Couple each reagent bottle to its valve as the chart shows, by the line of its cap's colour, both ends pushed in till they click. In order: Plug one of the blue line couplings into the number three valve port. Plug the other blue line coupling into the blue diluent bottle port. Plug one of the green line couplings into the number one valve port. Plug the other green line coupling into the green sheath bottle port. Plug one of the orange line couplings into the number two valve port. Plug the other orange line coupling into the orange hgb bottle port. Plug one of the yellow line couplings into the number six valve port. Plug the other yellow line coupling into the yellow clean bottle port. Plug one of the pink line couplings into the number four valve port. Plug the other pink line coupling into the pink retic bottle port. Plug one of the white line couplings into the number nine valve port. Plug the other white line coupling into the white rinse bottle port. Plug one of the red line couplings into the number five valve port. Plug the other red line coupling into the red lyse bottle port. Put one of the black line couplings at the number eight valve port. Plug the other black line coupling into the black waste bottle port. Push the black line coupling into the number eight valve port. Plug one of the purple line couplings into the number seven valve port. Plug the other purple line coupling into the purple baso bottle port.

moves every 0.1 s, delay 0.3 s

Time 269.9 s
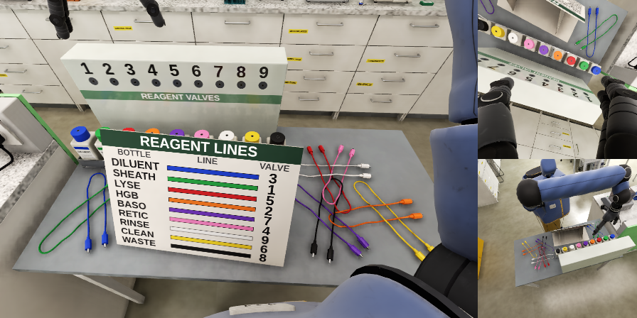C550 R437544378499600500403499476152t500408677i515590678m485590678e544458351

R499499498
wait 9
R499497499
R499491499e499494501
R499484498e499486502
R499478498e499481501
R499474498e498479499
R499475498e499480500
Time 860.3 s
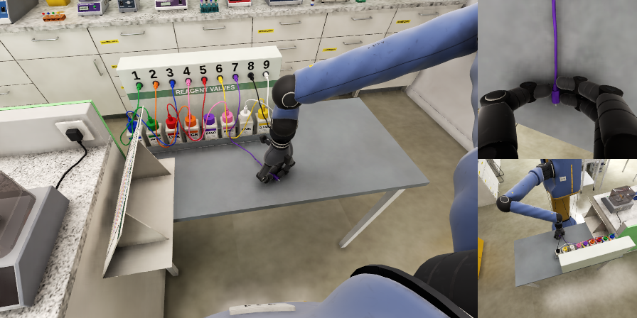C550 R534677375500600500582500557009t500479659i515507660m485515660e628539366

R499496499m500490495
R499493499t500511494i500491495
R500489498t500509496i500493496m500492497
R500488498
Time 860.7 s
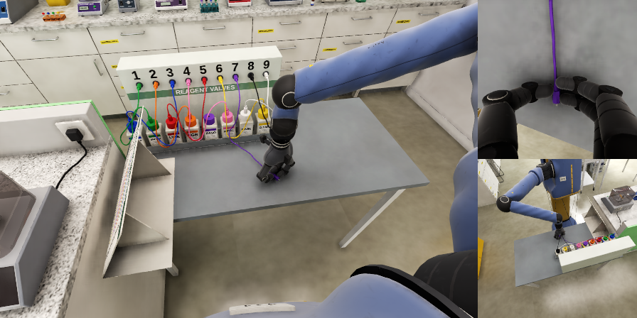C550 R534677375500600500582500557005t500483658i515506660m485515660e628539366

R499488499
R499491499i500492496
R499494499e501495499
hold
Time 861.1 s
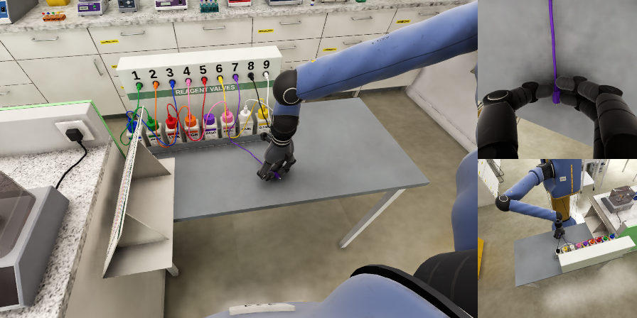C550 R534673375500600500582500557006t500483659i515507660m485515661e628537365

hold
hold
hold
hold
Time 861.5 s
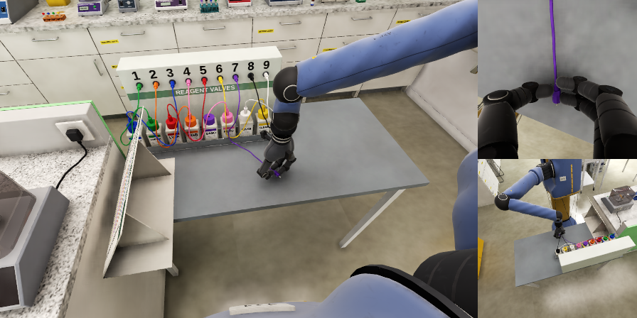C550 R534671375500600500582500557006t500483659i515507661m485515661e628535365

R499495499
R499491499
R497486501501500500500
R494482504503501500500
R486478510507502499500
R478477516511502499500
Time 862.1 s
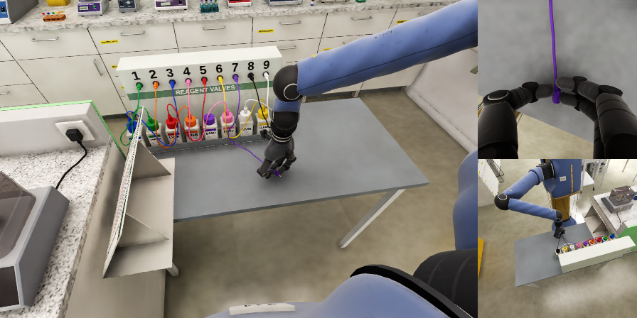C550 R534670375500600500582500557006t500483659i515507661m485515661e629535365

R470477522515502499500t500511494i500491494m500490495
R465477526518503500500t500510495i500491495m500491496e462485516
R462476525520503502500t500511494m500490495e465484514
R462473522521502506500t500512494i500490494m500489495e473488509
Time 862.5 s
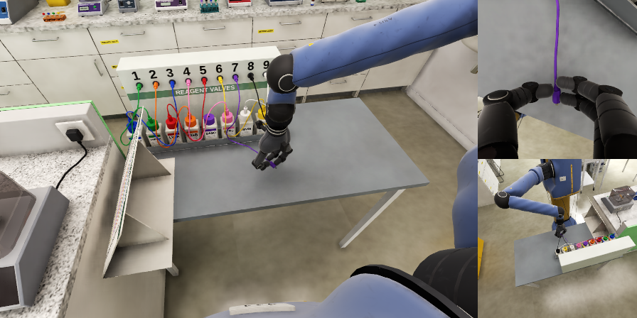C550 R527660382501599513583492555006t500483659i515507661m485515661e620528369

R463469517522502510500t500513493i500489493m500488494
R464467514522501514500
R464467512523501517500
R464467513524502520500
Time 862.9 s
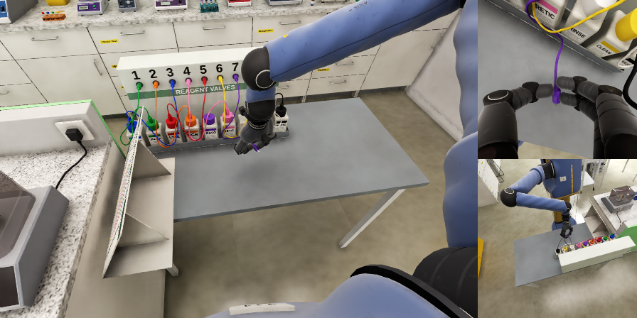C550 R511649394497591542586481547005t500483659i515507661m485515661e607521374

R463470516524503520500e495518506
R464474518524504519500e486520509
R471481516521504515500
R479488513516503510500
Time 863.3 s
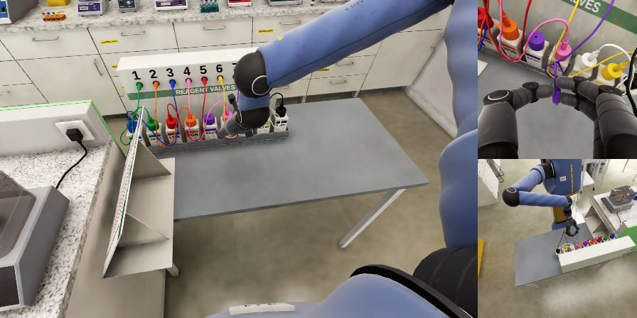C550 R497636401481572566591488540005t500483659i515507661m485514661e605522375

R483492512514503508500e490534510
R483492511513504508500e493550507
R482495514515504508500e486548509
R479500520520505508500e468530510
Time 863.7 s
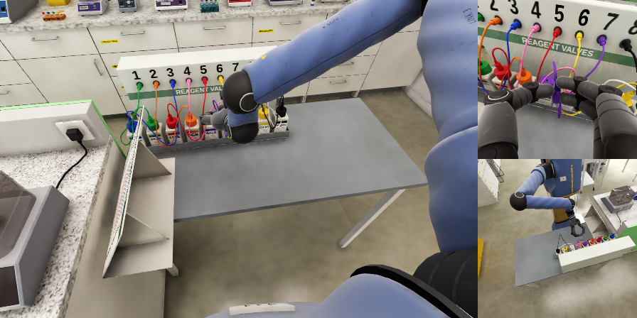C550 R485627410472545585595497532005t500483659i515507661m485514661e596529380

R480505519520505508500
R487510514516503506500
R492510509512501503500
R497506505507500501500
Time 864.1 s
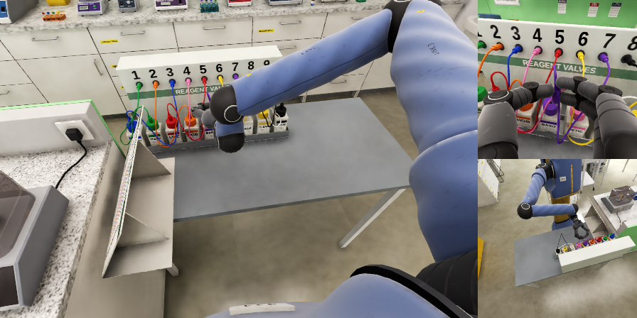C550 R477624419474522594597501526005t500483659i515507661m485514661e589549383

R500504501503500501500t500511494i500490494m500490495
Rt500509495i500492495m500491495
R499499499
Rm500491496
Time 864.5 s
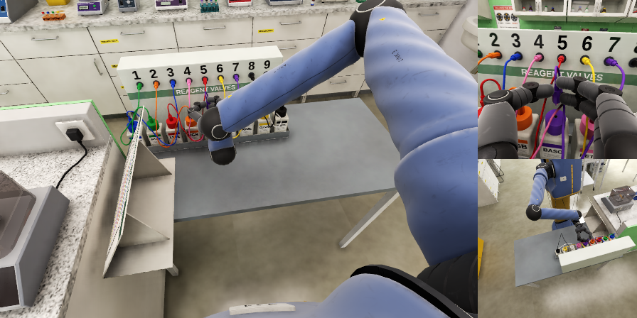C550 R474628424476503597597502524005t500483659i515507661m485514661e577551386

hold
R500501498501500500500
R502504496502500500500
R503507495502500500500
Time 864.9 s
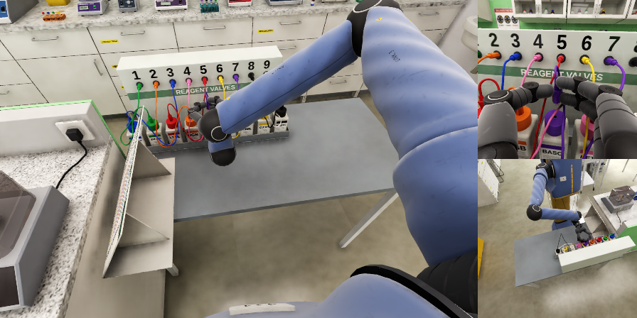C550 R474629424476502597597502524005t500483659i515507661m485514661e576552386

R504510494503500500500
R503510495
R500508497
R497504498
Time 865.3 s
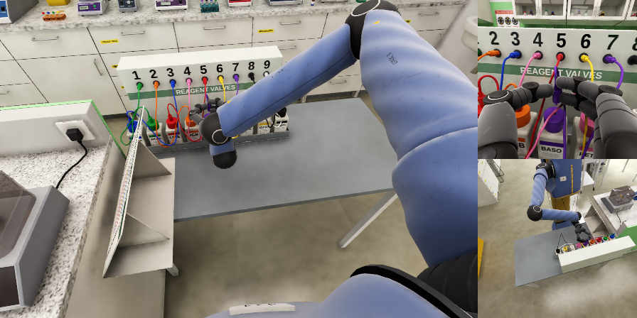C550 R475631424476501597597502524005t500483659i515507661m485515661e575553386

R494502498
R492500498
R490499497
R488499497
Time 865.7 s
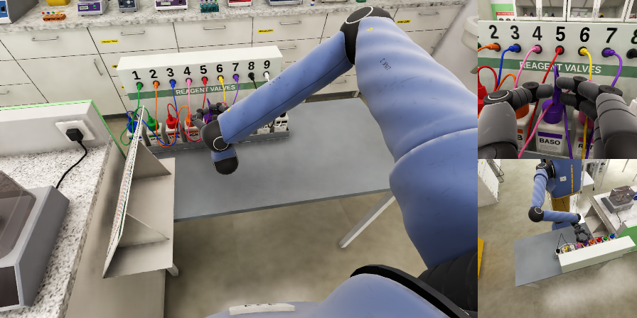C550 R475635423476498597597502524005t500483659i515507661m485515661e574557386

R488499497
R489498497
R489498497
R491498497
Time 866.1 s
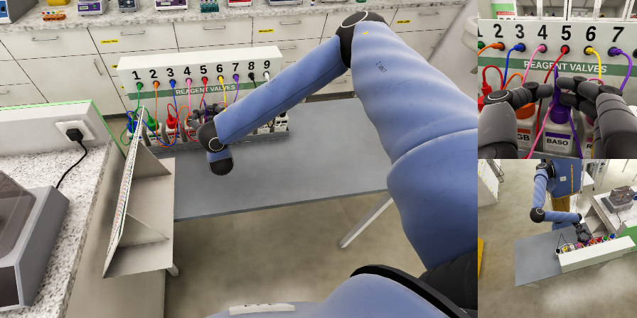C550 R471635422476499597597502524005t500483659i515507661m485515661e572559386

R495498498
R500495499
R504491500
R508489502
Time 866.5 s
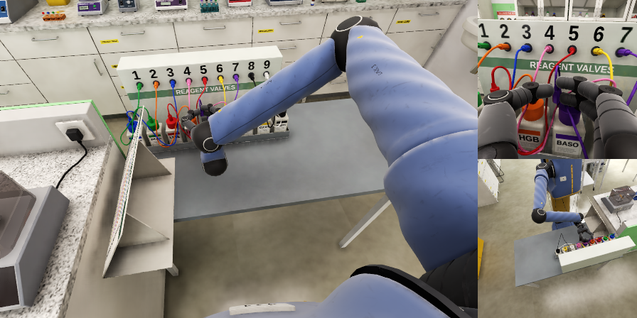C550 R467635422476499597597502524005t500483659i515507661m485515661e570561387

R512489503
R512490503
R509492502
R505495501
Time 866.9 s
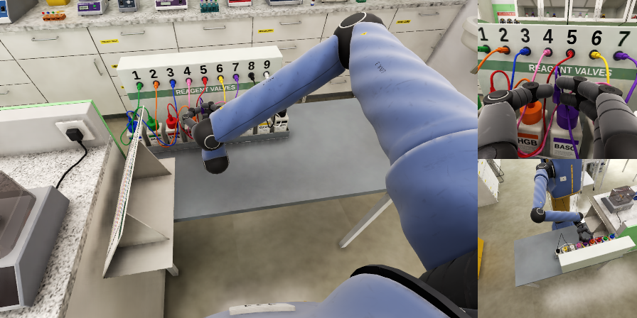C550 R469632422476499597597502524005t500483659i515507661m485515661e572559386

hold
hold
hold
R500500497t500511494i500490494m500490494
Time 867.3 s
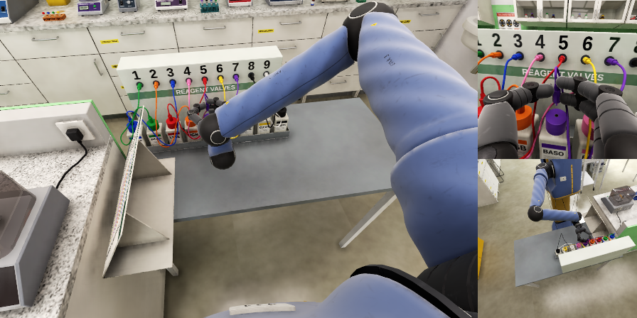C550 R473629424476499597597502524005t500483659i515507661m485515661e575554386

R500503496t500513493i500489494m500488494
R500506496500500501500i500488493
R500508495500500502500
R500507495m500488494e493500501
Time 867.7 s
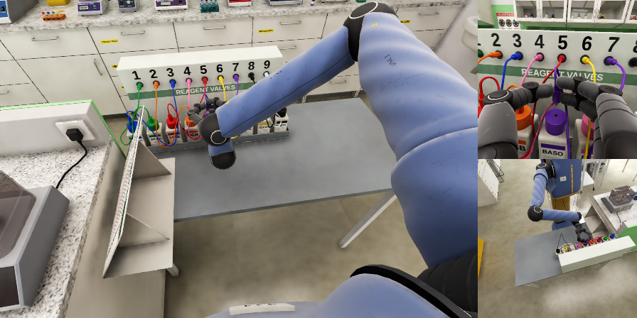C550 R473630424476499597597502524005t500483659i515507661m485515661e575555386

R500505496500500501500
R500503498
R499502499
R498501500
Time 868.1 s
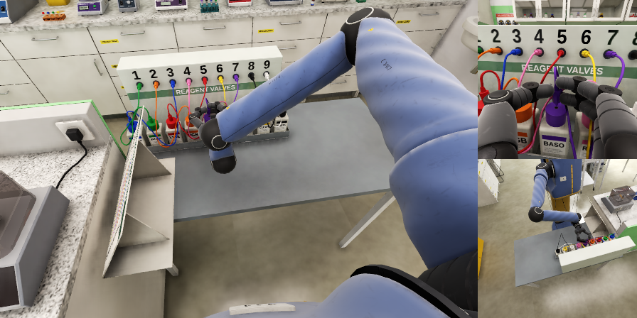C550 R474633422476498597597504524005t500483659i515506661m485514661e574557386

R499501501
R499501501
R499500501
R499499501
